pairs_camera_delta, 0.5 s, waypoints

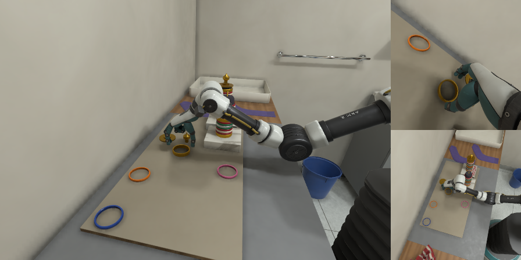R -55 47 751, -2 89 46, -97 -12 19, 77, tips 15 1 124, 24 93 125, 6 93 125, -10 40 66, -21 39 59. Base. Camera 438, 2 -89 -45

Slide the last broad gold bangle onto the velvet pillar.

position x=+0 y=+25 z=+13 grip=-11 thumb thumb_x=+0 thumb_y=+5 thumb_z=+0 index index_x=+0 index_y=-8 index_z=+0 middle middle_x=+0 middle_y=-8 middle_z=+0 ring ring_x=+0 ring_y=+0 ring_z=+0 little little_x=+0 little_y=+0 little_z=+0 | base forward=+0 left=+0 turn_left=+0.0
